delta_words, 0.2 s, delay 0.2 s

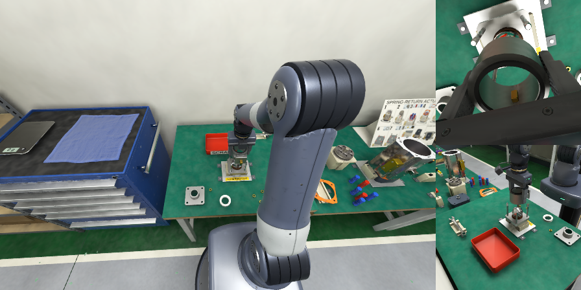R 97 582 445, 0 100 1, 100 0 5, 72. Base. Head -3 50. Camera 753, 0 77 64, 100 0 0

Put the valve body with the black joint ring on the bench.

R left 22 up 8 away 4 tipaway 0 close 11 B500500500 E500500
